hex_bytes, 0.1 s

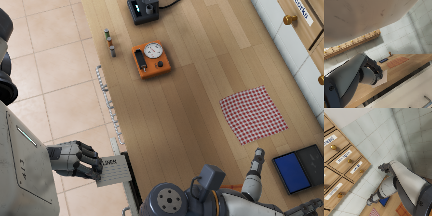R 208 575 127, 66 37 65, 69 4 -72, 96, tips 15 -12 123, 21 106 124, 4 106 125, -13 107 122, -28 104 102. L -167 879 205, 69 69 -20, -72 69 -9, 0, tips 16 -40 124, 21 -52 125, 4 -52 125, -12 -51 121, -27 -50 109. Camera 981, 0 91 41, 100 0 0

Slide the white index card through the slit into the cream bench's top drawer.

8008008008008008000008008008008008008008008008008008008008008008007F180F8207E884B7A9FFF800800800800800800800800800800800800800800800
